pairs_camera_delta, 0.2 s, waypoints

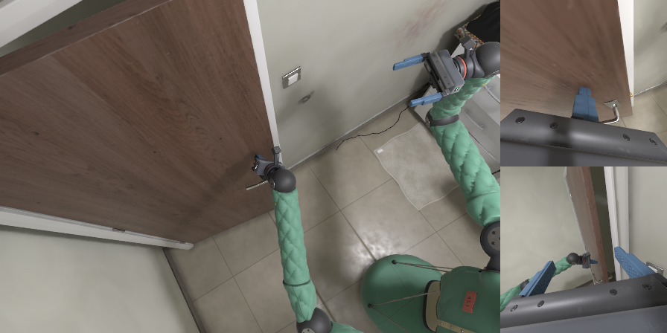R 423 -224 824, -95 26 15, -20 -91 35, 110. L 31 -35 1190, -38 -41 83, 87 14 47, 0. Camera 2345, -15 -30 -94

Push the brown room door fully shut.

R: position x=+0 y=+1 z=+0 rotation rx=+0.1 ry=-0.1 rz=+0.0 | L: position x=-17 y=-35 z=+13 rotation rx=+0.6 ry=-1.0 rz=-0.8 grip=+1
